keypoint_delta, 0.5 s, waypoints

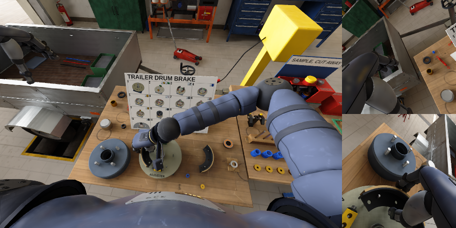R -111 542 176, 0 100 0, -99 0 12, 27, tips 15 25 124, 23 66 126, 6 67 125, -10 43 56, -22 42 51. L -395 243 338, 0 100 0, -7 0 -100, 96, tips 15 12 123, 21 -106 124, 4 -106 125, -13 -107 122, -28 -104 102. Base. Head 4 56. Camera 1498, 0 83 56, 100 0 0

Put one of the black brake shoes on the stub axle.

R501508502486500499515500495t502519495i499488497m500490496r500500500l500500500 L500500500500500500500500500 B500500500
